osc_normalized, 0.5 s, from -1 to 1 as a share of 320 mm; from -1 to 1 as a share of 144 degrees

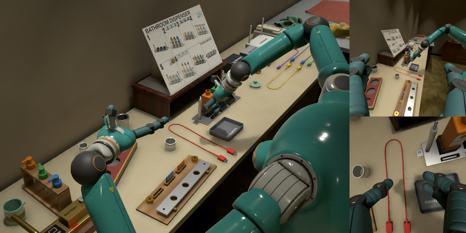R 535 -298 122, 48 2 -88, -17 -98 -12, 52, tips 0 -35 145, 12 34 147, -12 34 146. L 427 259 422, 28 -96 -7, -96 -29 5, 126, tips 0 75 145, 12 -74 147, -12 -74 147. Base. Camera -149 883 969, 49 -68 -54, -81 -59 0

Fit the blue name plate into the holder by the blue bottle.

[-0.055, 0.441, 0.008, 0.002, 0.003, 0.008, 0.17, 0.000, 0.000, 0.000, 0.000, 0.000, 0.000, 0.000, 0.000, 0.000, 0.000, 0.000, 0.000, 0.000, 0.000, 0.000, -1.00, 0.000, 0.000, 0.000, 0.000, 0.000, 0.000, 0.000, 0.000, 0.000, 0.000, 0.000, 0.000]
